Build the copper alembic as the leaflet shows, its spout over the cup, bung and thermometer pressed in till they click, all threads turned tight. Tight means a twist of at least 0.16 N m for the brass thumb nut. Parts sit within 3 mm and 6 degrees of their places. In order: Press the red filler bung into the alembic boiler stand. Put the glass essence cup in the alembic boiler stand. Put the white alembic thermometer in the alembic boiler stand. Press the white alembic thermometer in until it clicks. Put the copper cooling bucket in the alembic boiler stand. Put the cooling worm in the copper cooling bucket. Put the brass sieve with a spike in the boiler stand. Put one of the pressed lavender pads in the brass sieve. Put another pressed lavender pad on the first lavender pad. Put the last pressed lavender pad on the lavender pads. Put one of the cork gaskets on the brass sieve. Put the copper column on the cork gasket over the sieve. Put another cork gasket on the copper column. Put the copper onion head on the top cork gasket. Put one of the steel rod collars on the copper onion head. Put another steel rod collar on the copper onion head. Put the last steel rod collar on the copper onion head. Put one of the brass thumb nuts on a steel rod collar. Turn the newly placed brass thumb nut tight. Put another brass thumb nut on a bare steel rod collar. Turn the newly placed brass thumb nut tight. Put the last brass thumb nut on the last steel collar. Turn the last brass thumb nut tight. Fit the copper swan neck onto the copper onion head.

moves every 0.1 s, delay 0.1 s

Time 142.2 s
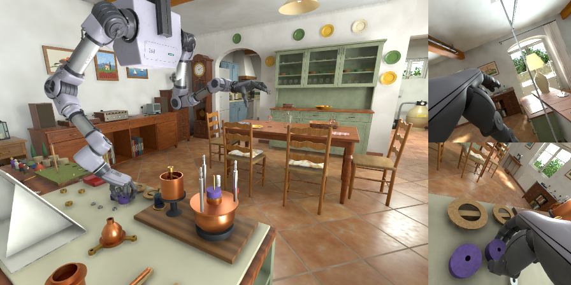C514 R404611450500600501597499523038t515519624i523572625m505573625r489541563l473538556e343499474 L553512518542571443429565528096t515512623i526395624m505394625r484394622l460398603e446520587

Rr500500497l500500498
Rm500494498l500501498
R500498500r500501497l500501498
R500488500
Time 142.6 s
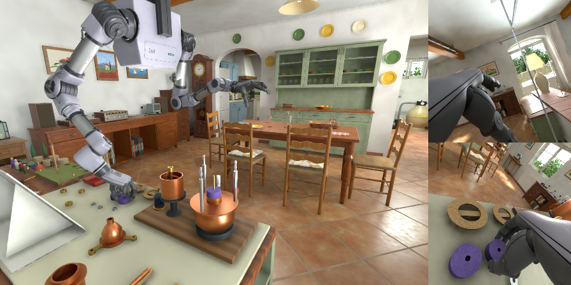C514 R404611450500600501597499523038t515519624i523572626m505572626r489541559l473538554e343499474 L553512518542571443429565528096t515512623i526395624m505394625r484394622l460398603e446520587

R501475499r500501498l500501498
R504463492
R510456485500499500500
R518455477500497500500r500501499l500501499
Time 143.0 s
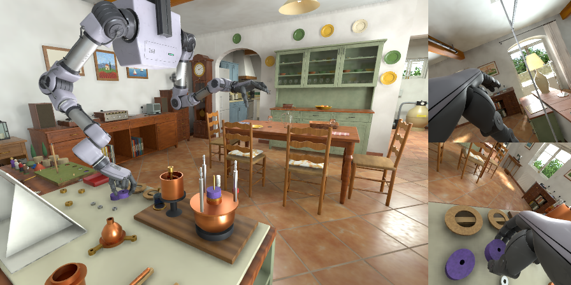C514 R405599448500600501597500523038t515519624i523572626m505572625r488542557l472539551e335491470 L553512518542571443429565528096t515512623i526395624m505394625r484394622l460398603e446520587

R525458471500497500500
R530462467500497500500
R533464466500497500500
R536467466500496500500
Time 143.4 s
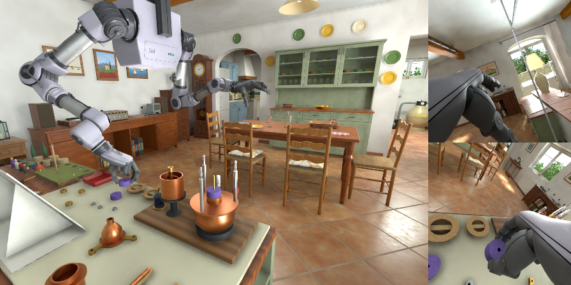C514 R415582436500600501596500528038t515519624i523572626m505572625r488543556l472540551e334486453 L553512518542571443429565528096t515512623i526395624m505394625r484394622l460398603e446520587

R538469467500496500500
R541471468500496500500
R542473470500496500500
R545474472500496500500
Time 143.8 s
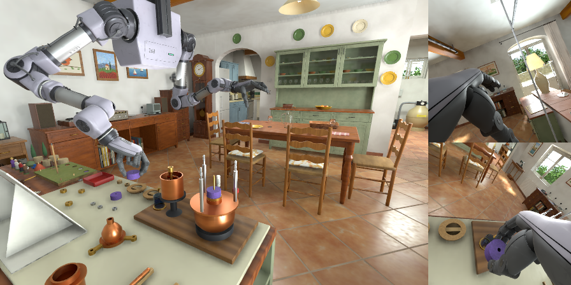C514 R431570422499600501594500533038t515519624i523572626m505572625r488543556l472540551e342488437 L553512518542571443429565528096t515512623i526395624m505394625r484394622l460398603e446520586

R545475473500496500500
R547476475500496500500
R549477476500496500500
R551478478499496500500
